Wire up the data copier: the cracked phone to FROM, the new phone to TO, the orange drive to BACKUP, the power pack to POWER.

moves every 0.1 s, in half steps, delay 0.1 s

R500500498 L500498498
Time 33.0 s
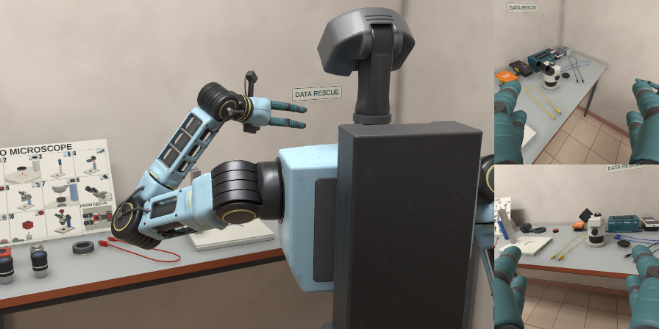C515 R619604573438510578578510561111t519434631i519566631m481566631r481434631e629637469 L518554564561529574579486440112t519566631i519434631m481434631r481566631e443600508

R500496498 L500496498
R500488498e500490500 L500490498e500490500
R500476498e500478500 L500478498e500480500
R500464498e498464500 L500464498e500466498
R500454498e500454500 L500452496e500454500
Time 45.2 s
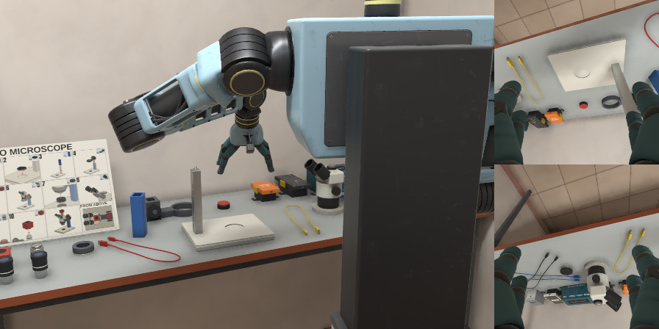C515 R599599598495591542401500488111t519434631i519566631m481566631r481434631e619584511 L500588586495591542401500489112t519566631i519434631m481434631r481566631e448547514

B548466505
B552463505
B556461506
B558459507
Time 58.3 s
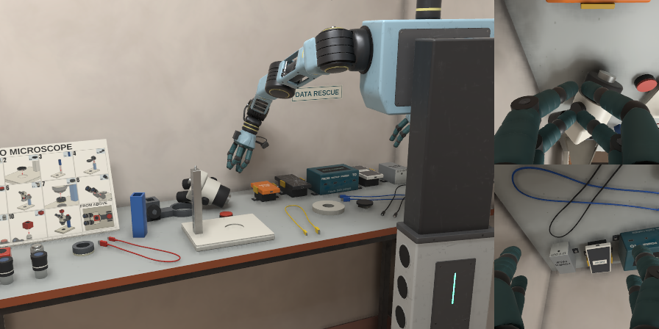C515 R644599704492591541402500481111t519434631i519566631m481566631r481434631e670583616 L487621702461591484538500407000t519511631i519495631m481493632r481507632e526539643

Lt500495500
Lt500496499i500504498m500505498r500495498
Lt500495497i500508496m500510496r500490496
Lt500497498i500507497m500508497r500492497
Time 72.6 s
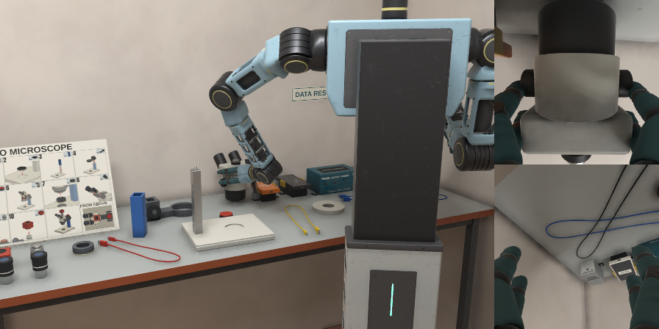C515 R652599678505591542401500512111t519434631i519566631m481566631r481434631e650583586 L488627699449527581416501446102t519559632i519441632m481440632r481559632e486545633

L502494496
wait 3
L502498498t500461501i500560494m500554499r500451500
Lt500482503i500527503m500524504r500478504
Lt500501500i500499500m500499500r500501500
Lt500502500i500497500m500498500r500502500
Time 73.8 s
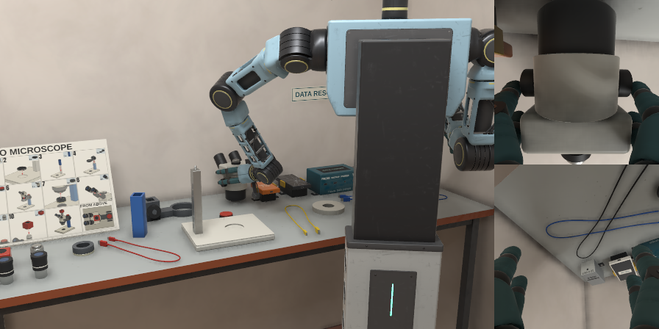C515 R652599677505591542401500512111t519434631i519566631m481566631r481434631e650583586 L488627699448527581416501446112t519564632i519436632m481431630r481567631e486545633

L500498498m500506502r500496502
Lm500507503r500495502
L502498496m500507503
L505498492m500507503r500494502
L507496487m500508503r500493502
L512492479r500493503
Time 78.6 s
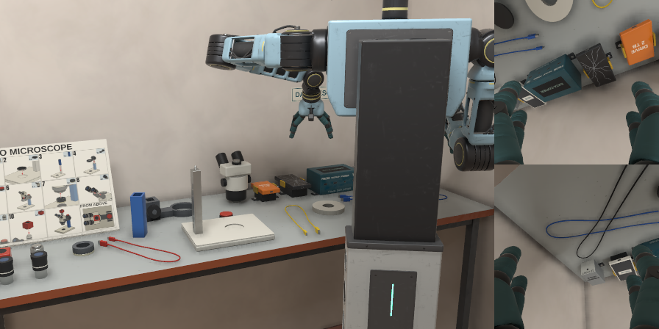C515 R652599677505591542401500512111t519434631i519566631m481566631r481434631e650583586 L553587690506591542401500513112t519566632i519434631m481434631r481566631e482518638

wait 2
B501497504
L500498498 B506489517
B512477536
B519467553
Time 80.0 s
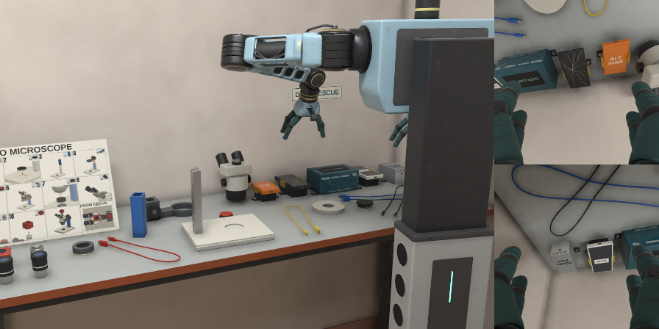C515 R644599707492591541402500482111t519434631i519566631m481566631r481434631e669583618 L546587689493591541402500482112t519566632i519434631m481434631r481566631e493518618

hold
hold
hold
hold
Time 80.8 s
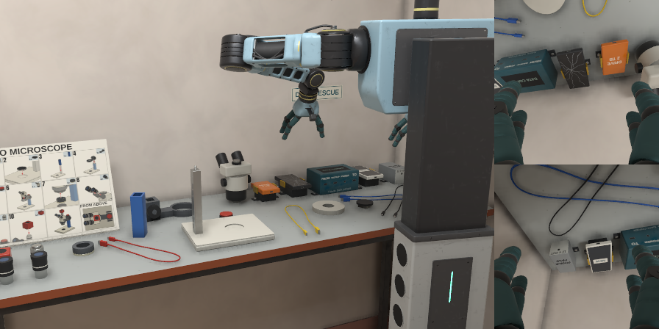C515 R644599706493591541402500482111t519434631i519566631m481566631r481434631e669583618 L545587688493591541402500482112t519566632i519434631m481434631r481566631e493518618

hold
hold
R502506498 L502504498
R502518498e500518502 L502518498e500518502
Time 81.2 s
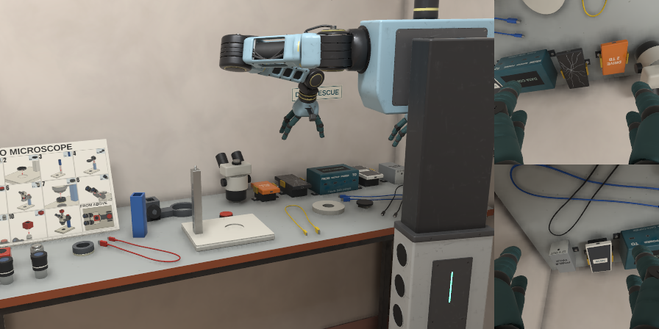C515 R644599706493591541402500482111t519434631i519566631m481566631r481434631e669583618 L545587688493591541402500482112t519566632i519434631m481434631r481566631e493518618

R502536498e500536502 L502536498e500536502
R502554498e500552500 L502554498e502554502
R500564498e500556498 L500564498e502560502
R500562498e500556498 L500562498e500560502
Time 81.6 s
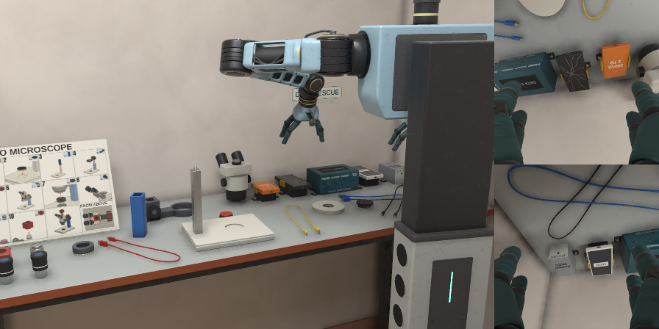C515 R644607706493591541402500482111t519434631i519566631m481566631r481434631e669590618 L545595689493591541402500482112t519566632i519434631m481434631r481566631e493525618

R500558498e500556500 L500558498e500558500
R502556498e500556502 L502554498e500556502
R502554498e500556502 L502552498e500556502
R502552498e500556504 L502550498e500554502
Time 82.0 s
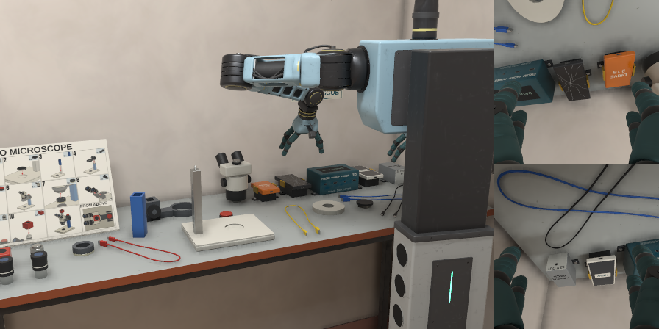C515 R644615706493591541402500482111t519434631i519566631m481566631r481434631e669599617 L545604688493591541402500482112t519566632i519434631m481434631r481566631e493534618

R502542498e497554508 L502542498e500552500
Re497538508
hold
hold
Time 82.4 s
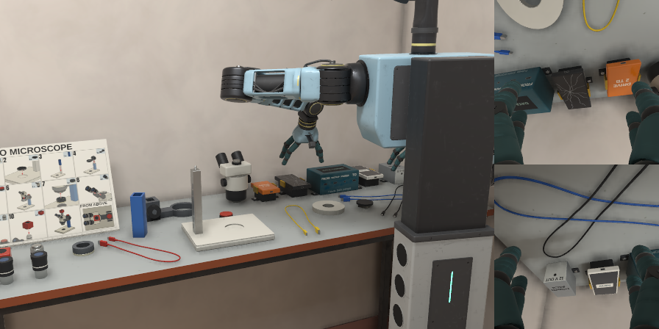C515 R644622706493591541402500482111t519434631i519566631m481566631r481434631e669606618 L545610688493591541402501482112t519566632i519434631m481434631r481566631e493541618

hold
hold
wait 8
R496498504500496502500t500504500i500495500m500495500r500505500 L511504493498490500500t500496499i500505500m500504500r500495500
R489496509498492504500t500512500i500488500m500488500r500512500 L521508488498480500500t500488499i500512500m500512500r500487500
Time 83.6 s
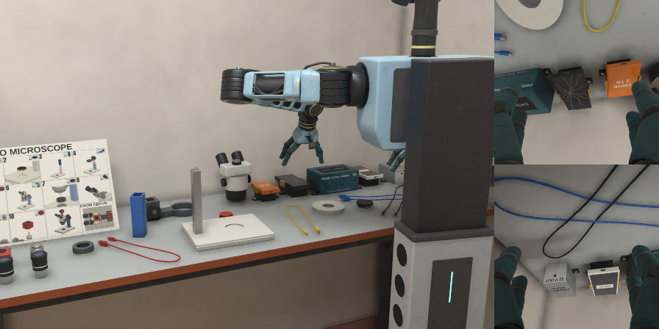C515 R644622706492591541402500482111t519434631i519566631m481566631r481434631e669606618 L545610688493591541402500482112t519565632i519434631m481434631r481566631e493541618

R481496514496486506500t500512500i500488500 L536514483496468498500i500512500
R476494520493484507500t500511500i500489500m500489500r500511500 L546516480494460498500t500489500i500511500m500511500r500488500
R474494522493482509500t500511500i500489500m500489500r500511500 L552518476492454497500t500488499i500511500m500510500r500488500
R472492522491480509500t500511500i500489500m500489500r500511500 L552518474492452497500t500487494i500511497m500511498r500488495
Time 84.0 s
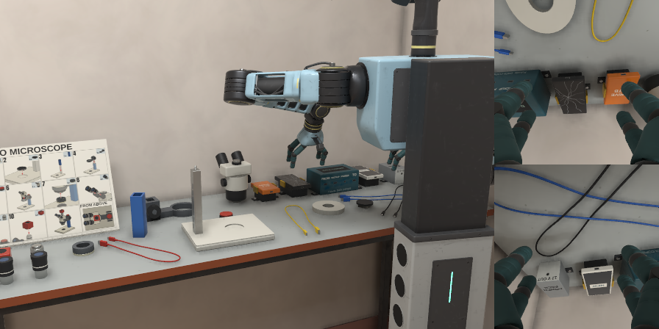C515 R641621709487591538403497475087t519448631i519552631m481553631r481447631e668605623 L551612686487592537406501465088t519551631i519448631m481447632r481552631e497543626

R472492522491480509500t500511500i500489500m500489500r500511500 L552520474492450495500t500487488i500511492m500511494r500488489
R470490522491480507500t500511500i500489500m500489500r500511500 L552520474492450495500t500484483i500514485m500512487r500483482
R470492522493480507500t500511500i500489500m500489500r500511500 L552520474492450495500t500487486i500515484m500516483r500486485e546520550
R470492522493480507500t500510500i500489500m500489500r500511500 L552520474494450496500t500490490i500512486m500513485r500489488e546520546
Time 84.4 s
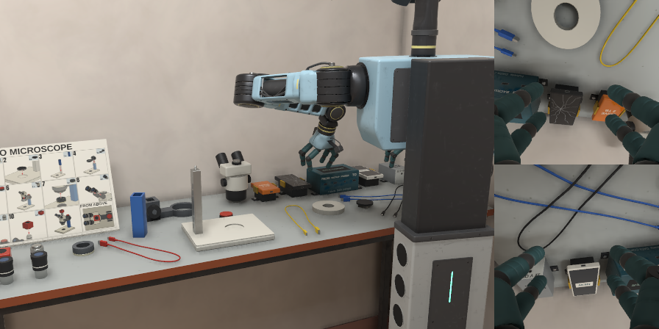C515 R635620713478593531408490463057t519464631i519538632m481538632r481462632e666603630 L560616681479594527422500438047t519530614i519466619m481464621r481531616e505547634

R472492524493480507500t500505500i500496500m500496500r500504500 L550520474495452494500t500493495i500509490m500510489r500491493e547522540
R472492524491480507500t500503499i500495499m500495499r500505499 L550520476495452494500t500498498i500507494m500508493r500498497
R472492522491480507500t500504499i500495499m500495499r500505499 L550520476495452494500t500498499i500502497m500502497r500498498
R472492522491480507500t500509498i500486497m500486497r500514497 L550520476495450494500i500503499m500503499r500498499
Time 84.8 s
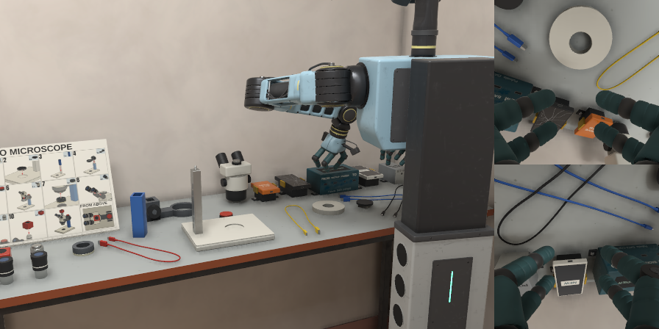C515 R630619717471593524413485453044t519471631i519531631m481531631r481469631e664601637 L568620677476595518442500419033t519524610i519475610m481475610r481525610e512551641

R472492522491480507500t500503500i500496500m500496500r500504500 L550520474497450492500t500497499m500501499r500498499
R472490522491480507500t500497501i500502501m500501501r500499501 L550520474497450492500t500495497i500506497m500506497r500494497
R470490522490480505500t500495501i500505501m500505501r500495501 L550520474499452492500t500499500i500501500m500501500r500499500
R470492522490480505500 L550520474499452492500t500501501
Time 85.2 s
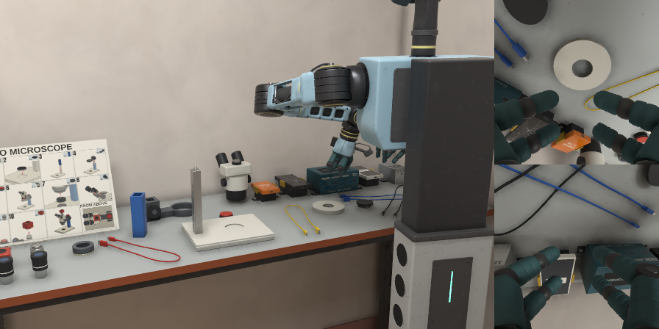C515 R625618721465593515419479445039t519472631i519528631m481527631r481473631e663597644 L576623673476597509467500406025t519520608i519479608m481479608r481521608e519556644

R470492522492480505500 L550520474499452492500m500499501r500501501
R472492522492480505500 L548520474499450492500e533526509
R472492522492480505500 L548520474499452492500t500501500
R470492522490480503500 L548520474501450490500
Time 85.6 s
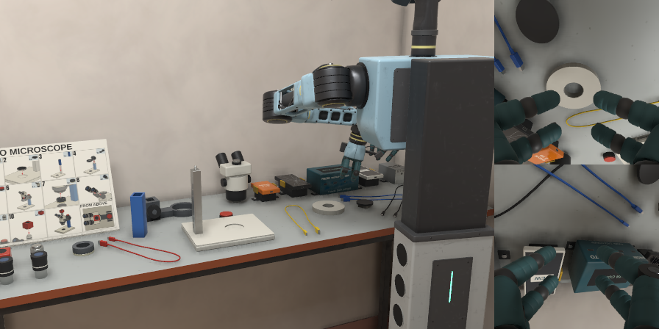C515 R621617724462592506426474438042t519471631i519529631m481529631r481471631e661591652 L583626670478597502491500400028t519522609i519478609m481478609r481522609e524561645

R470492522490480503500 L550520474501452490500
R470492522492480503500 L548520474501452490500
R470492522492480503500 L548520474501452492500
R472492520492480503500 L548520472503450492500
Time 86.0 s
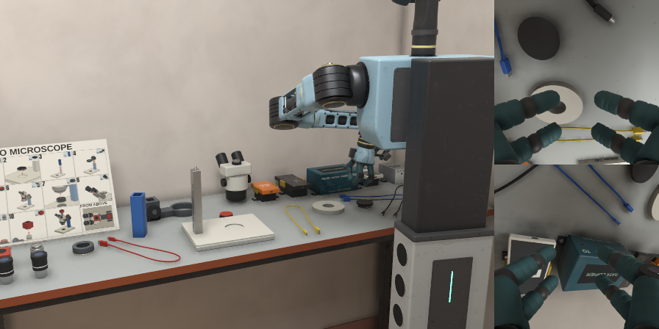C515 R616616728460592496434469432042t519471631i519529631m481529631r481471631e658583659 L591630666483598497519500402029t519523609i519478609m481478609r481522609e529566645

R477492516492484503500 L548520474503450492500
R483492513494488504500 L548520472505450492500
L548520472505452492500
R496496502500496500500 L550520472505452492500e525526494
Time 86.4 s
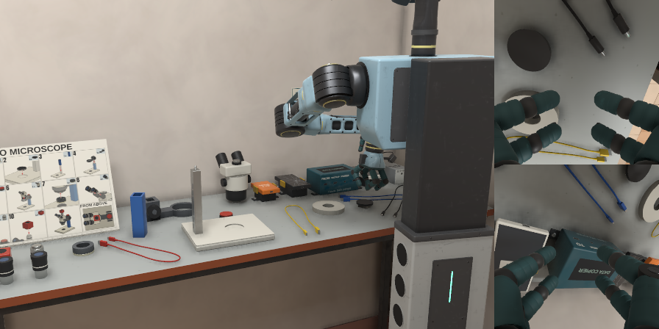C515 R612615731459590488441464428042t519471631i519529631m481529631r481471631e656576664 L600634661489599494549500413029t519523609i519478609m481478609r481522609e533572644

L548520474505452492500
L548520474505452492500
L546522474507450493500
L546526474507450493500
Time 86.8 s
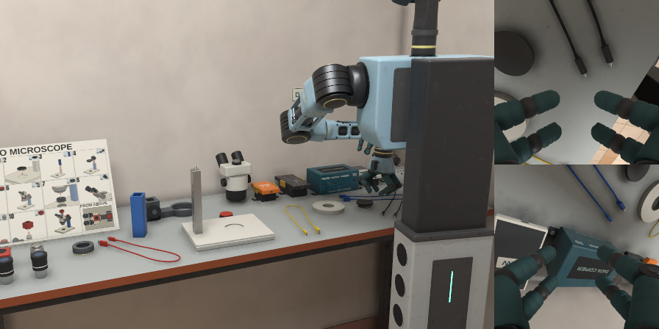C515 R612615731459591488442464427042t519471631i519529631m481529631r481471631e656576665 L608637657494600494571500429029t519523609i519478609m481478609r481522609e538576643

L542532475508450495500
L538538479508454495500
L530540482506464496500
L523536486504474496500
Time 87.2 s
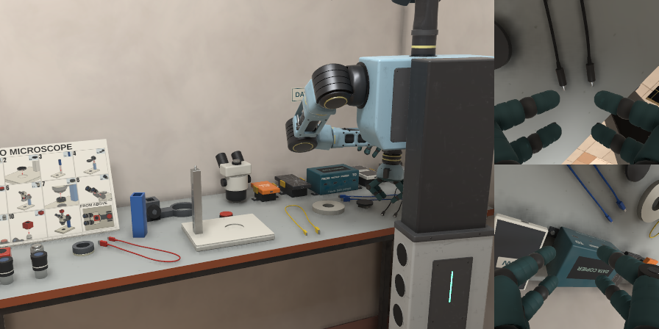C515 R612615731459591488442464427042t519471631i519529631m481529631r481471631e656576665 L614642654498600497586500448029t519523609i519478609m481478609r481522609e542582639

L515524489
hold
hold
L500500498
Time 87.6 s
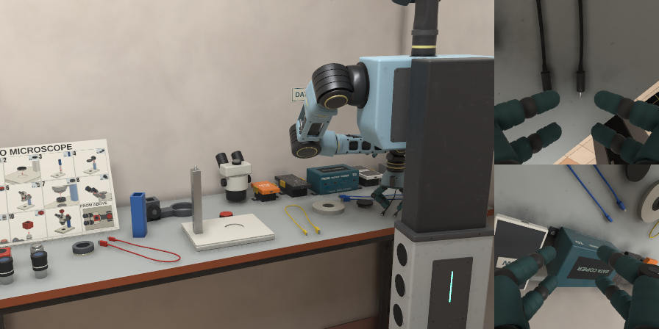C515 R612615731459591488442464427042t519471631i519529631m481529631r481471631e656576665 L617646653499600498590500456029t519523609i519478609m481478609r481522609e543584638

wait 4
R498498496 L498500498
L496500498
hold
R498498498
hold
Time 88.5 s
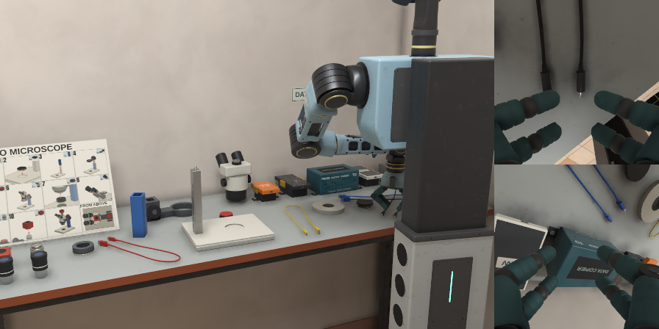C515 R612615731459591488442464427042t519471631i519529631m481529631r481471631e656576665 L616646653499600498590500455029t519523609i519478609m481478609r481522609e543584638

hold
hold
L504514494500498500500t500499499i500502499m500502499r500498499
L507528491t500496498i500506497m500506497r500494497e510506499
